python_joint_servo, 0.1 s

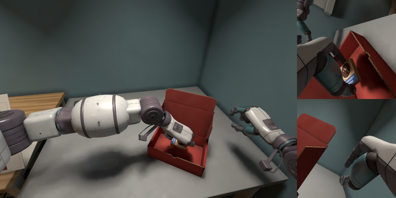R joints 25 33 11 128 40 -37 0, 697 -322 198, 74 18 -65, 62 17 76, 15, tips 22 33 153, 23 83 155, 9 54 93. L joints 98 34 -84 110 76 -46 -45, 658 -102 84, 44 -15 -89, 33 94 0, 46, tips 21 -12 153, 21 -101 155, 9 -56 78. Torso joints 429. Base. Head 5 34. Camera 227 7 601, 83 7 -56, 9 -100 0
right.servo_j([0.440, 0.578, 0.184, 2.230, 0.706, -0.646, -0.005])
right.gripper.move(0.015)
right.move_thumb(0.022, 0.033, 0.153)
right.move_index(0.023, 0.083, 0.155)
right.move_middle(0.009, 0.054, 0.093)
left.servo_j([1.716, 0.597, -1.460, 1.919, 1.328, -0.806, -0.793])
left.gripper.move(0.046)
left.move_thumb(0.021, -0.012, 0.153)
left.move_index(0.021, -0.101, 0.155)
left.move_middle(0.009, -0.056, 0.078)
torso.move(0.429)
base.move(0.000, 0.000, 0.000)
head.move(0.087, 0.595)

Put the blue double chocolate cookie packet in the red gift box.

right.servo_j([0.439, 0.579, 0.184, 2.229, 0.708, -0.643, -0.006])
right.move_thumb(0.021, 0.034, 0.153)
left.servo_j([1.675, 0.570, -1.471, 1.841, 1.337, -0.768, -0.870])
left.gripper.move(0.031)
left.move_thumb(0.022, -0.025, 0.152)
left.move_index(0.023, -0.089, 0.154)
